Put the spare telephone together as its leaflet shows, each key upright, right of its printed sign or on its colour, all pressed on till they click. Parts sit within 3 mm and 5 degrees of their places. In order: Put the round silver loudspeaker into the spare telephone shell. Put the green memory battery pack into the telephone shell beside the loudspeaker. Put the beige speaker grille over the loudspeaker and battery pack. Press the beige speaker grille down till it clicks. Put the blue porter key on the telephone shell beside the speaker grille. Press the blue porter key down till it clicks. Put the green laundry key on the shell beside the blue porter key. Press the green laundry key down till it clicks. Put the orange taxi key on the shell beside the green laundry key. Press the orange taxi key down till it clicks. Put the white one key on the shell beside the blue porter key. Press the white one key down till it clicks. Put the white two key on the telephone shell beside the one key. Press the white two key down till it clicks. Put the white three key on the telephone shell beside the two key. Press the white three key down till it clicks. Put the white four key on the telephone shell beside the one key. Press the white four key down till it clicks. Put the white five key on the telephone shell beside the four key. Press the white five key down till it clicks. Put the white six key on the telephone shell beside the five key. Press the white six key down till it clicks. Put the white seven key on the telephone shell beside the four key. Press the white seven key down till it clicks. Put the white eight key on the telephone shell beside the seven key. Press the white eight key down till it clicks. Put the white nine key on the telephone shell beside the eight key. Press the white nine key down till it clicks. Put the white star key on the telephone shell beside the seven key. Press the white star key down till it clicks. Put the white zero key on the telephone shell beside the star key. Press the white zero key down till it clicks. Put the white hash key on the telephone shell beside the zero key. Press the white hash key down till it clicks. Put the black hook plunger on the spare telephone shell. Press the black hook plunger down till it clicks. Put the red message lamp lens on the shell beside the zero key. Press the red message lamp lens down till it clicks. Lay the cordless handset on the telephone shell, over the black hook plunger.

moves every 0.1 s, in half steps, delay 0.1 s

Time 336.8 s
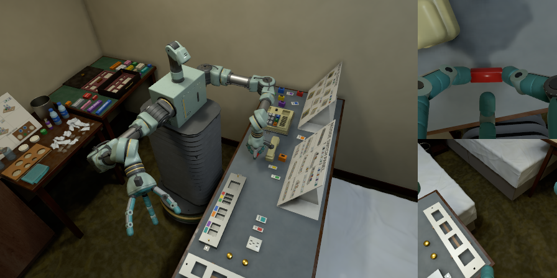C546 R449686348538549421411544485142t500418647i571541647m429541647e382701427 L550779494500600500481500402029t500525646i522485646m486492643e570717562

L525472659502486501500
L526488665502486501500
L525496666502486501500
L525498666500484500500
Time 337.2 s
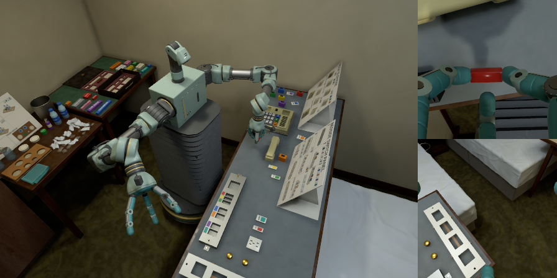C546 R449685348538549421411544485142t500418647i571541647m429541647e382701427 L555772521500600500490500401029t500525646i522485646m486492643e576713591

L525498669500484500500i494511496
L525498669502484501500
L525498669502486501500
L524504664502486501500
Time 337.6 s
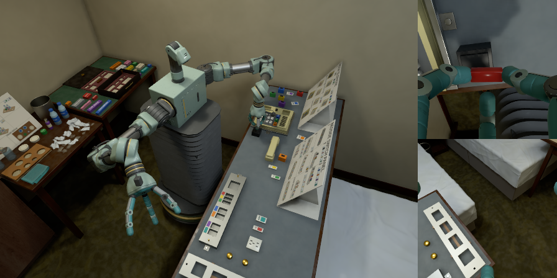C546 R449686348538549421411544485142t500418647i571541647m429541647e382701427 L559772548500600499499499400029t500525646i523486646m486492643e573713621

L524512658502486501500
L519528634502488501500
L515542606500490500500
L508536566500492500500
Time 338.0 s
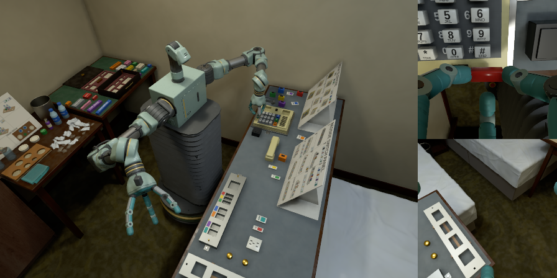C546 R449686348538549421411544485142t500418647i571541647m429541647e382701427 L563774570500600500506500400029t500525646i523486646m486492643e565714641

hold
L502506511
hold
hold
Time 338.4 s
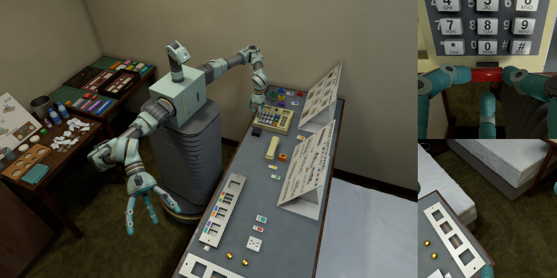C546 R449686348538549421411544485142t500418647i571541647m429541647e382701427 L564779578500600499509499400029t500525646i523486646m486492643e560716649

hold
L499506502500502500500
L497516500
L497520500
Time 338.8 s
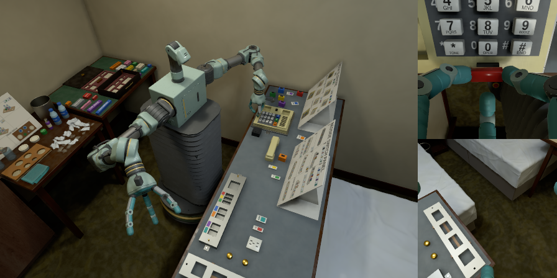C546 R449686348538549421411544485142t500418647i571541647m429541647e382701427 L564780578500600500509500400029t500525646i523486646m486492643e560717649

L497516500
L499512502
L499510502
hold
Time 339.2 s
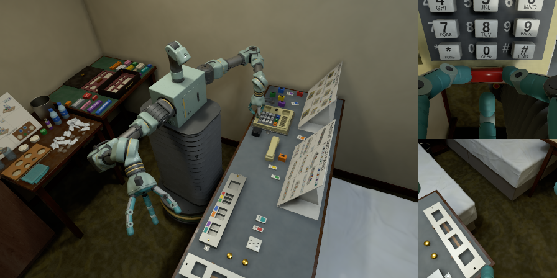C546 R449686348538549421411544485142t500418647i571541647m429541647e382701427 L563783578500600500508500400029t500525646i523486646m486492643e560717649

hold
L500500503
hold
hold
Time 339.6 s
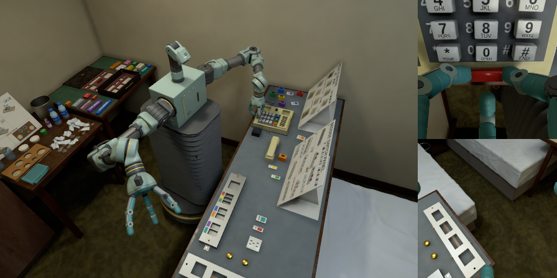C546 R449686348538549421411544485142t500418647i571541647m429541647e382701427 L564783578500600500508500400029t500525646i523487646m486492643e560718649

hold
Lt500494498i495507498
Lt500498499i498503499
Lt500501500i501500500m499500500
Lt500502500i502499500m498499500
Lt500503500i503499500m497498500
Lt500503500i503499500m497498500
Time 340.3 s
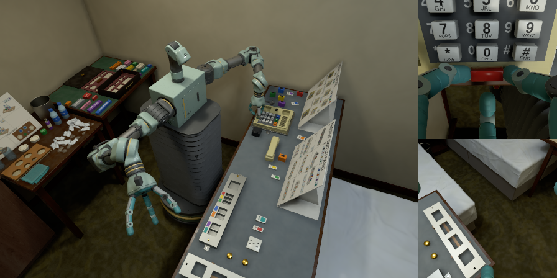C546 R449686348538549421411544485142t500418647i571541647m429541647e382701427 L564783578500600500508500400032t500527647i524486646m485492643e560718649

hold
Li499500500m494497502
L499496502i499500500m493496503
L499484502m493496503
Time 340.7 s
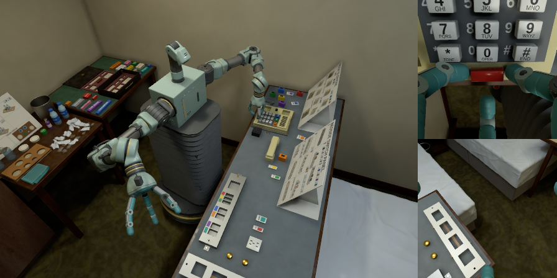C546 R449686348538549421411544485142t500418647i571541647m429541647e382701427 L564783578500600500508500400039t500530647i526485646m480489644e560718649

L499472502i501500500
L499472502
Lm498499500
hold
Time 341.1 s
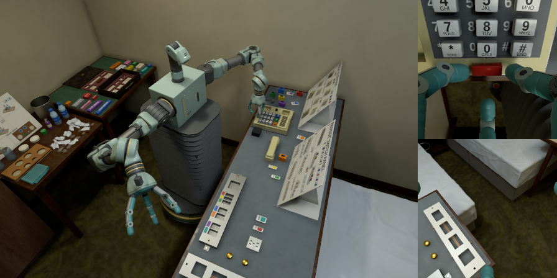C546 R449686348538549421411544485142t500418647i571541647m429541647e382701427 L564780578500600500508500400044t500530647i526485646m475485646e560717649

Lm499499500
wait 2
L503498500t500495500i496502500m503502500
L507498498
L511498496t500495500i496502500m503502500
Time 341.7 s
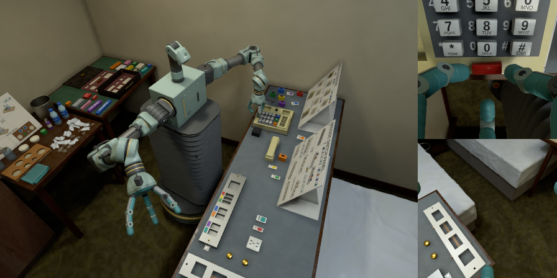C546 R449686348538549421411544485142t500418647i571541647m429541647e382701427 L564780578500600500508500400039t500527647i524486646m476486646e560717648

L512498497t500495500i496502500m504502500
L512498497t500495500i496502500
L511498498t500495500i496502500m504502500
L508498499t500495500i496502500m503502500
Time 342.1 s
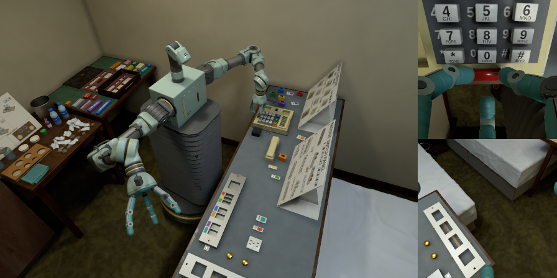C546 R449686348538549421411544485142t500418647i571541647m429541647e382701427 L566780577500600500508500400029t500521647i520488646m479488646e561717647

L503496500t500495500i496502500m503502500
L500498500t500495500i496503500m504502500
Lt500495500i496503500
Lt500495500i496503500m504502500
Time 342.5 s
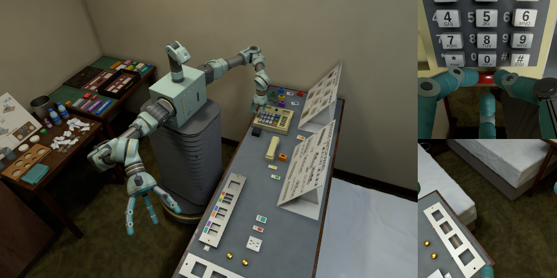C546 R449686348538549421411544485142t500418647i571541647m429541647e382701427 L567780577500600500508500400018t500514647i515491647m483490646e561717647

Lt500495500i496502500m504502500
L499502502t500495500i496502500m504502500
L499508502t500495500i496502500m504502500
L499518502t500495500i496503500m504502500
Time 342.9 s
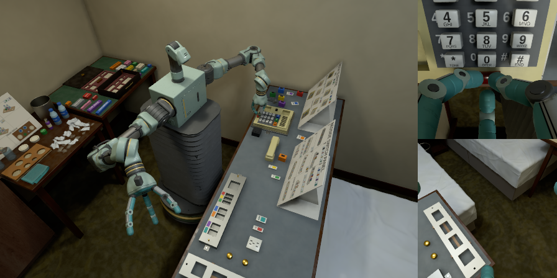C546 R449686348538549421411544485142t500418647i571541647m429541647e382701427 L567780577500600500508500400008t500508647i511494647m487492646e561717647

L500522503t500496500i495503500m504503500
L499522504i496503500m504503500
L498516506i496503500m504503500
L498488506m505503500
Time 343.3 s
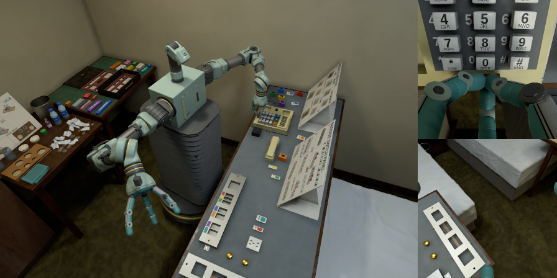C546 R448686348538549421411544485142t500418647i571541647m429541647e382701427 L567781576501600499508499400001t500505647i508494647m491494647e561717647

L498460506t500499499i499502499m502501498
L499456504t500495497i495503496m506503496
Lt500491495i490506493m510506493
L496482502t500490496i489507494m511507494
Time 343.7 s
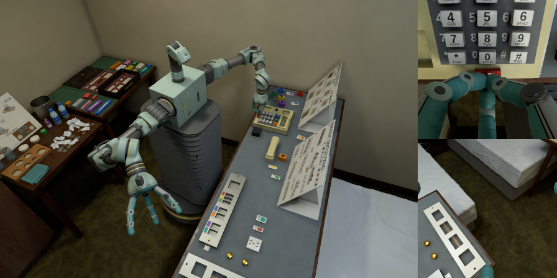C546 R449686348538549421411544485142t500418647i571541647m429541647e382701427 L567776577500600500508500400000t500505647i507495646m493495646e561715647

Lt500491496
hold
Lm510506494
hold
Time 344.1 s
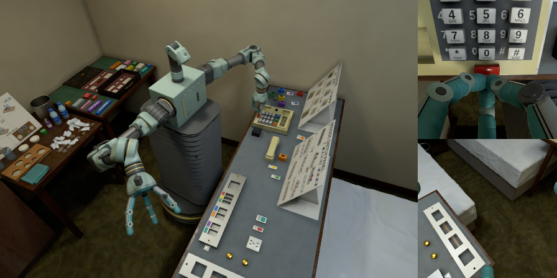C546 R449686348538549421411544485142t500418647i571541647m429541647e382701427 L567775577500600500508500400000t500505647i506495647m493495647e561715647

L501498496500498500500t500495497i494505496m506504496
L504490465500482500500t500506500i503499499m497499499
L508482426500464500500t500519500i519490501m481489501
L513480387500448500500t500535500i530483500m471483500
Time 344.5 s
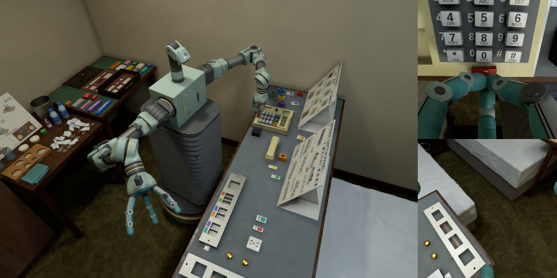C546 R449686348538549421411544485142t500418647i571541647m429541647e382701427 L567775574500600500513500401002t500508647i508495646m492495646e562715646

L515486361500438500500t500529500i528484501m473485501
L517492348501432498500t500520499i517491499
L515496344501430498500
L515498344500428500500
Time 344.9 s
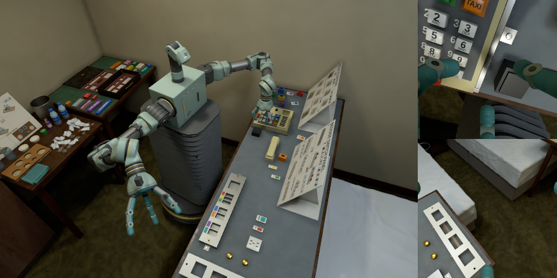C546 R449686348538549421411544485142t500418647i571541647m429541647e382701427 L570773552500600500546501411067t500541647i536479647m464479647e572715625

L515498344498430499500
L516500346498430499500
L515506351498434499500
L513516370498438499500
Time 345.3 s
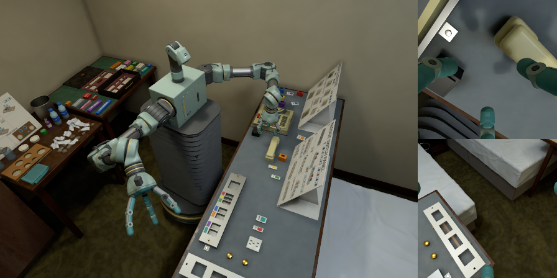C546 R449686348538549421411544485142t500418647i571541647m429541647e382701427 L573773526499600501577501436070t500543647i538478646m462478647e577718599

L509524394498448499500
L507520435498466499500
L503512470498482499500
hold
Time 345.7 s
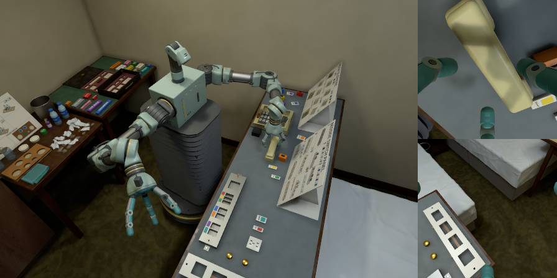C546 R449686348538549421411544485142t500418647i571541647m429541647e382701427 L574777508499600501592501461070t500543647i538478646m462478647e575721579

hold
hold
hold
L502514504
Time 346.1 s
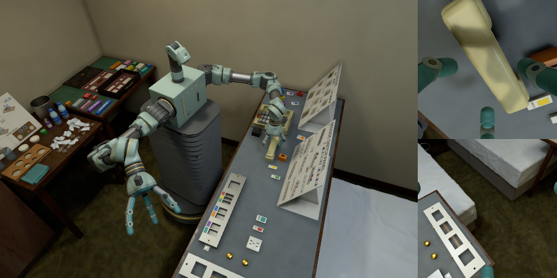C546 R449686348538549421411544485142t500418647i571541647m429541647e382701427 L575777508500600500592500461070t500543647i538478646m462478647e575722579

L505530506500502500500
L505536506
L504532505
L502522504
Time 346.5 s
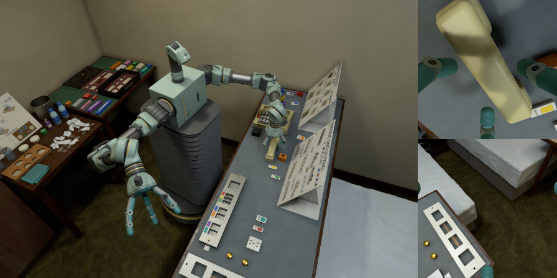C546 R449686348538549421411544485142t500418647i571541647m429541647e382701427 L575782509500600500592500460070t500543647i538478646m462478647e574725579

L499514504
hold
hold
hold
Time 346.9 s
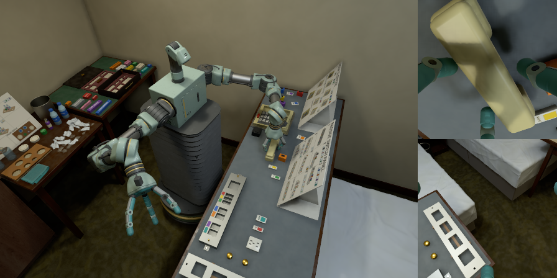C546 R449686348538549421411544485142t500418647i571541647m429541647e382701427 L575784509500600500592500460070t500543647i538478646m462478647e574726579

hold
Lt500492500i493504500m508504499
Lt500488500i490506500m511506499
Lt500488500i490506500m511506500
Lt500488500i490506500m510506500
Lt500499500i499501500m504503500
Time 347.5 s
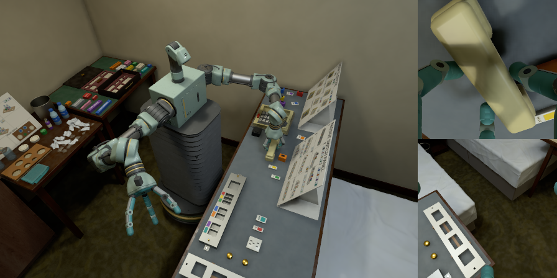C546 R449686348538549421411544485142t500418647i571541647m429541647e382701427 L575784509500600500592500460051t500534647i529483647m471483647e574726579

Lt500496498i496503498m503503498
Lt500492496i493506496m506506496
Lt500489496i491507496m508507496
Li493507497m507507497
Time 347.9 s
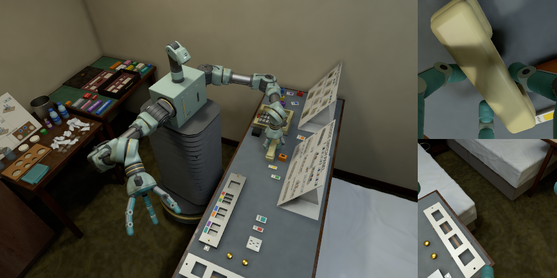C546 R449686348538549421411544485142t500418647i571541647m429541647e382701427 L575784509500600500592500460047t500533647i526483646m474483646e574726579

hold
Lt500491497i495507498
Li496507498m505508497
hold
hold
Lt500490497i496507498m504507498
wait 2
L500496503i497507498m503508498
hold
L500496503498500499500
hold
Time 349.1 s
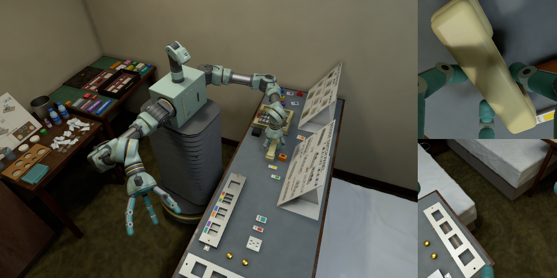C546 R449686348538549421411544485142t500418647i571541647m429541647e382701427 L576784509500600500592500460046t500534646i526485645m475485645e574726579

Li493505498m507505498
hold
L499490502
L499480502
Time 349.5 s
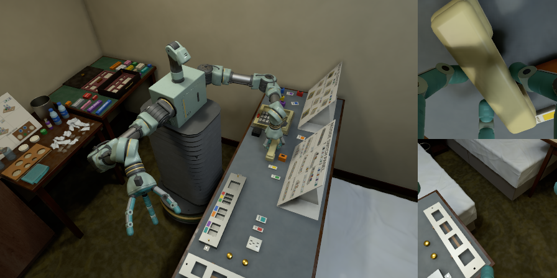C546 R449686348538549421411544485142t500418647i571541647m429541647e382701427 L576784509500600500592500461044t500534646i524484645m477484645e574726580

L500454503500502500500
L499420504500506500500
L507402530500522500500
L517406573500546500500i496506498m504507498
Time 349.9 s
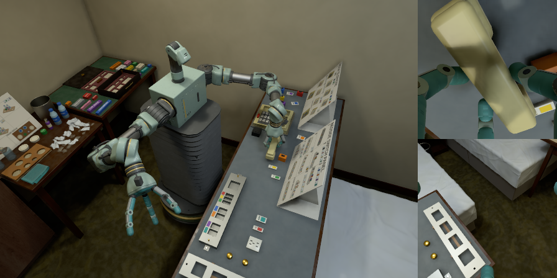C546 R449686348538549421411544485142t500418647i571541647m429541647e382701427 L576776509500600500591500459043t500534646i523484645m477484645e575719580

L529432617500566500500
L539460644500578500500
L543480655500582500500
L544492658502582501500
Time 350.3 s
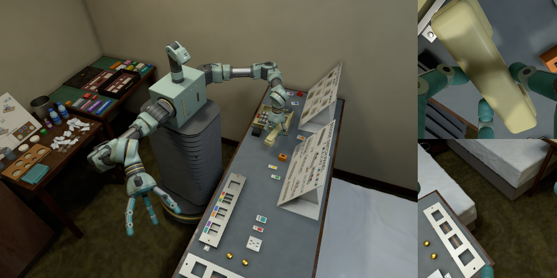C546 R449686348538549421411544485142t500418647i571541647m429541647e382701427 L581765527501600500571499429043t500534646i523484645m477485645e576711601

L542494660502582501500i497507498m503507498
L542496660502582501500
L542496660500582500500
L542498660500582500500
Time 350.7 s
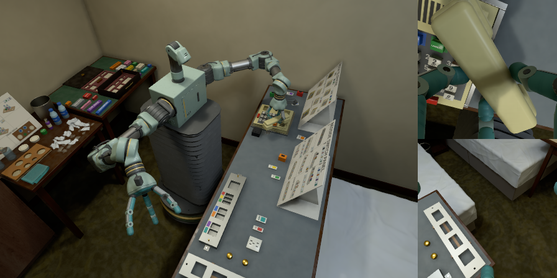C546 R449686348538549421411544485142t500418647i571541647m429541647e382701427 L588765553500600500531500405043t500534646i523485645m477485645e572708624

L542502660500582500500
L542508657502582501500
L537520640500578500500
L530536613500570500500
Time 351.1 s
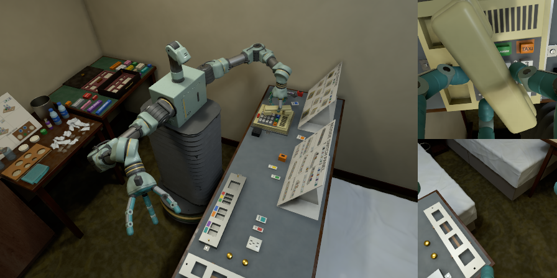C546 R449686348538549421411544485142t500418647i571541647m429541647e382701427 L595766578500600500486500401043t500534646i523485645m477485645e563708644

L521540578500552500500
L510528543501532498500i498507498
L503512520
hold
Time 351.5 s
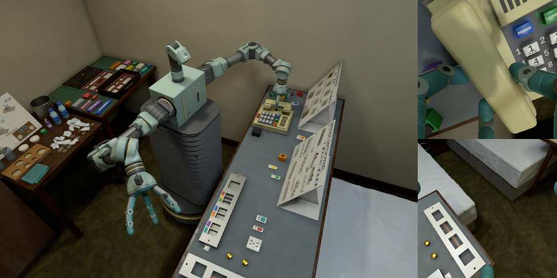C546 R449686348538549421411544485142t500418647i571541647m429541647e382701427 L599771590500600499460499408043t500534646i523485645m477485645e560711649

hold
Lm502508498
L499500502
L499510502500498500500
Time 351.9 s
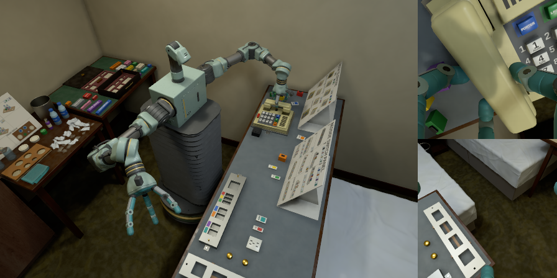C546 R449686348538549421411544485142t500418647i571541647m429541647e382701427 L599772591500600500458500409043t500534646i524485645m477485645e559711650

L499522502
L499526502i499507499
L499526502
L499522502
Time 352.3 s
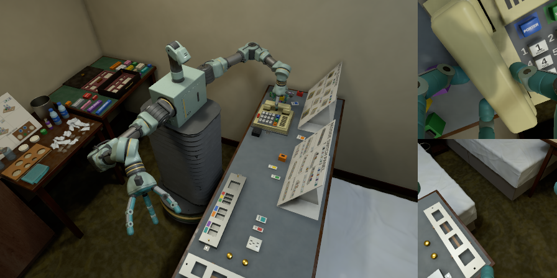C546 R449686348538549421411544485142t500418647i571541647m429541647e382701427 L599776591500600500458500409044t500534646i524485645m477485645e559712650

L499520502
L499518502
L499516502
L499510502
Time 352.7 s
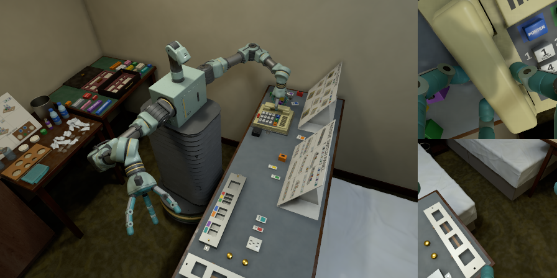C546 R449686348538549421411544485142t500418647i571541647m429541647e382701427 L599779591500600500458500409044t500534646i524485645m477485645e560713650

hold
hold
hold
hold
Lm501508498
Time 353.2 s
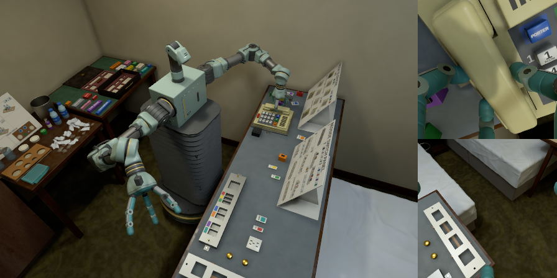C546 R449686348538549421411544485142t500418647i571541647m429541647e382701427 L599781591500600500458500409044t500534646i524485645m477485645e560714650

hold
L497498500
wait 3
Lt500494499i500504500m501504500
Lt500501500i499500500m500501500
Lt500501500i501499500m499499500
L499498502t500502500i503499500m497499500
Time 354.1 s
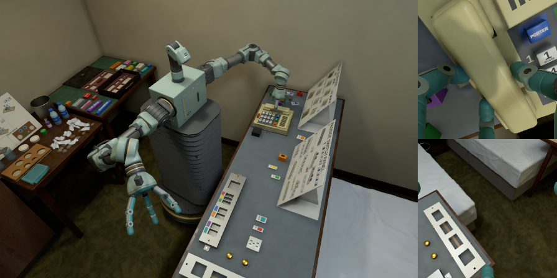C546 R449686348538549421411544485142t500418647i571541647m429541647e382701427 L599781591501600500458500409045t500536647i524485645m476485645e560714650

Lt500503500i504498500m496498500
Lt500508499i510495500m489495500
Lt500506500i511495501m488495501
Lt500503500m491496501
